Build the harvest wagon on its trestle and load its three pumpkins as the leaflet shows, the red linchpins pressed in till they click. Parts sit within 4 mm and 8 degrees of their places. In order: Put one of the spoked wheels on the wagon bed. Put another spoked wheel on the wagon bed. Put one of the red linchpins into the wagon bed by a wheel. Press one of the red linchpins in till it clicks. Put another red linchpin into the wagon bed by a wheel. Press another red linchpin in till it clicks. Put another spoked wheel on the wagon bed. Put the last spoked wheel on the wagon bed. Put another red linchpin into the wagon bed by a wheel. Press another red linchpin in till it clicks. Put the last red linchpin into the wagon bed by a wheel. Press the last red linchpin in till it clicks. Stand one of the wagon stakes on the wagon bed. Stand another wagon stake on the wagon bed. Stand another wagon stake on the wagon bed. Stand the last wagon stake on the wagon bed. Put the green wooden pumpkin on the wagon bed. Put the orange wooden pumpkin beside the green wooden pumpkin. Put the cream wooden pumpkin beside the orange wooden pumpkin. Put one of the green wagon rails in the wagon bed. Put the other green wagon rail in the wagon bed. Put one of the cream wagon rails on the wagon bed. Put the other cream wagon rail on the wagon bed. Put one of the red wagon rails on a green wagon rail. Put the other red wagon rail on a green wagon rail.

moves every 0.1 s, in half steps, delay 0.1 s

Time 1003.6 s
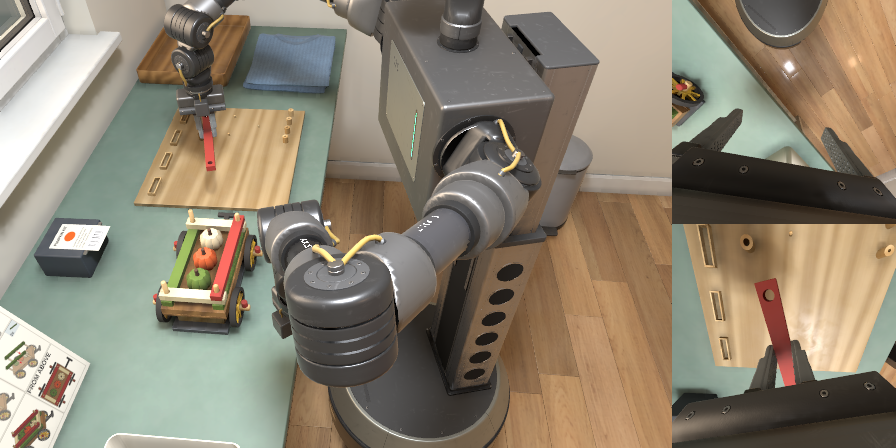C547 R420716531499600500598501521021e458625575 L490710372500600500556500417110e505611321

R503460374500512498500e460458407
R503468368500512500500e462470401
R505476368500512500500e465484393
R503482366500512500500e469492387
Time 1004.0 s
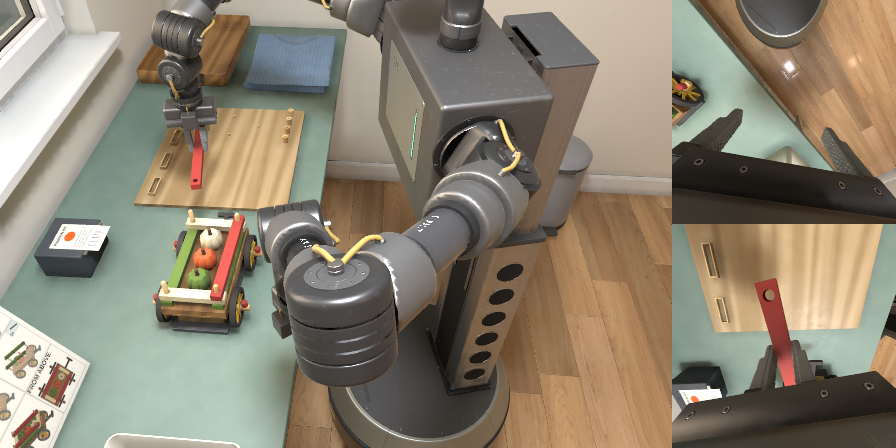C547 R420708505500600500599500512021e450618557 L490710372500600500556500417110e505611321

R503486366498512500500e479478383
R503488364498512500500e487478380
R503486366500512500500
R505490366500514500500
